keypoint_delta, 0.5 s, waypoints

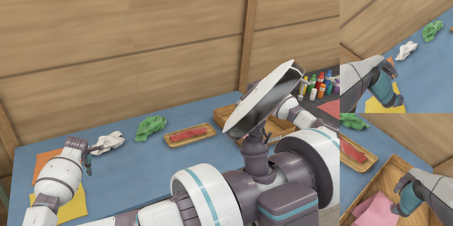R 426 994 1428, 10 97 -23, -37 25 89, 36, tips 21 30 153, 30 86 155, 6 86 154. L -443 931 973, 0 100 0, 38 0 -92, 60, tips 21 -18 153, 30 -98 154, 6 -98 155. Base. Camera 1898, -2 55 84, 100 4 0

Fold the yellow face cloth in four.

R500476488499503500490502521t500493500i500507500m500507500 L508500502504501498499500506t500500500i500500500m500500500
